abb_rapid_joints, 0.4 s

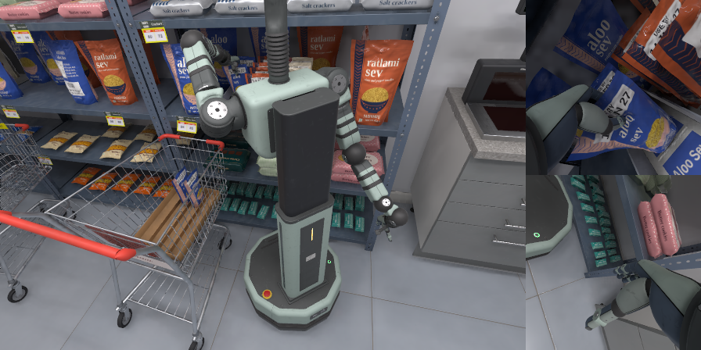R joints -16 12 8 44 16 84 28, -214 -355 563, -19 -13 -97, 94 -30 -15, 81, tips 13 -10 103, 18 89 104, 3 90 105, -11 90 102. L joints 126 -5 25 69 -13 -14 -31, 638 -74 1072, 17 -20 -97, -62 74 -26, 6, tips 13 -31 104, 18 -49 105, 3 -50 105, -11 -45 102. Torso joints 755. Base. Camera -704 392 1631, 69 -28 -67, -44 -90 -8
T_ROB_R: MoveAbsJ [-16.3,12.4,8.4,43.7,16.3,84.2,27.9], vmax, fine, tool0;
T_ROB_R: g_MoveTo 80.6;
T_ROB_R: Set_thumb [12.5,-10.4,103.3];
T_ROB_R: Set_index [17.7,89.0,104.3];
T_ROB_R: Set_middle [3.3,89.6,105.3];
T_ROB_R: Set_ring [-10.5,89.9,102.2];
T_ROB_L: MoveAbsJ [125.5,-4.6,24.7,69.3,-12.7,-14.1,-30.6], vmax, fine, tool0;
T_ROB_L: g_MoveTo 5.7;
T_ROB_L: Set_thumb [12.9,-31.0,104.1];
T_ROB_L: Set_index [18.0,-48.8,105.4];
T_ROB_L: Set_middle [3.4,-49.7,104.7];
T_ROB_L: Set_ring [-10.7,-44.6,102.1];
Set_torso [755.1];
Set_base [0.0,0.0,0.0];

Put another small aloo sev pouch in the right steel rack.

T_ROB_L: MoveAbsJ [123.4,-6.7,25.3,64.7,-11.8,-15.6,-29.6], vmax, fine, tool0;
T_ROB_L: g_MoveTo 1.7;
T_ROB_L: Set_thumb [12.7,-32.9,103.5];
T_ROB_L: Set_index [17.7,-46.6,104.9];
T_ROB_L: Set_middle [3.3,-49.5,104.6];
T_ROB_L: Set_ring [-10.6,-43.7,101.7];
